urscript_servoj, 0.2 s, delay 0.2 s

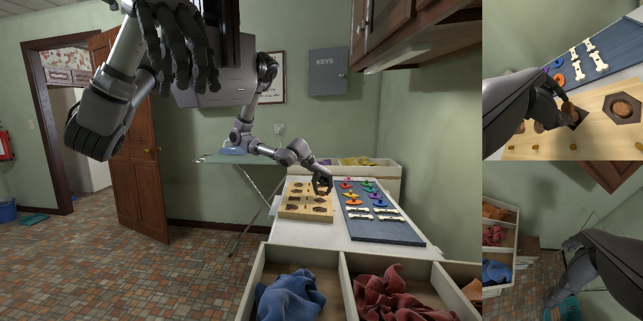R joints 36 42 127 48 -115 26, 486 -387 488, 0 0 -100, 100 0 0, 96, tips 15 -12 123, 26 105 124, 5 106 125, -16 106 122, -40 102 103. L joints -36 1 118 -32 -61 61, 248 349 75, 0 0 -100, -64 -77 0, 14, tips 15 -25 125, 22 -63 126, 5 -44 67, -12 -41 60, -27 -39 54. Torso joints 792. Base. Camera 797 -548 460, -75 62 -22, 64 76 -5
servoj([0.6247, 0.7325, 2.2123, 0.8342, -2.0116, 0.4596]) # right
rq_move(0) # right
set_thumb([0.015, -0.012, 0.123]) # right
set_index([0.026, 0.105, 0.124]) # right
set_middle([0.005, 0.106, 0.125]) # right
set_ring([-0.016, 0.106, 0.122]) # right
set_little([-0.040, 0.102, 0.103]) # right
servoj([-0.6288, 0.0088, 2.0655, -0.5575, -1.0615, 1.0694]) # left
rq_move(218) # left
set_thumb([0.015, -0.025, 0.125]) # left
set_index([0.022, -0.063, 0.126]) # left
set_middle([0.005, -0.044, 0.067]) # left
set_ring([-0.012, -0.041, 0.060]) # left
set_little([-0.027, -0.039, 0.054]) # left
set_torso([0.792])
set_base([0.000, 0.000, 0.0000])

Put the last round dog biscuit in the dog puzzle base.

servoj([0.6244, 0.7307, 2.2132, 0.8316, -2.0127, 0.4587]) # right
servoj([-0.8071, 0.1291, 2.0939, -0.5917, -1.3239, 1.7002]) # left
rq_move(255) # left
set_thumb([0.016, -0.031, 0.124]) # left
set_index([0.022, -0.058, 0.125]) # left
set_ring([-0.011, -0.041, 0.060]) # left
set_little([-0.027, -0.039, 0.055]) # left
set_base([0.000, 0.000, -0.0001])
